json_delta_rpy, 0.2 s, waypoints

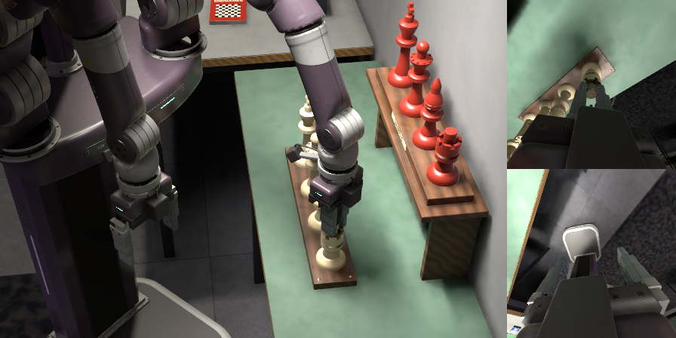R 315 -152 202, 0 0 -100, 0 -100 0, 94. L 498 138 124, 0 0 -100, -8 -100 0, 21. Base. Camera 1049 -726 1163, -49 57 -66, 77 64 -2

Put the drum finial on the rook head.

{"right": {"position": {"x": 0.4, "y": 0.0, "z": -0.1}}, "left": {"position": {"x": 0.0, "y": -1.8, "z": -1.9}, "rotation": {"roll": 0.0, "pitch": 0.0, "yaw": -28.5}, "grip": 0.12}, "base": {"forward": 0.1, "left": 0.0, "turn_left": 0.0}}
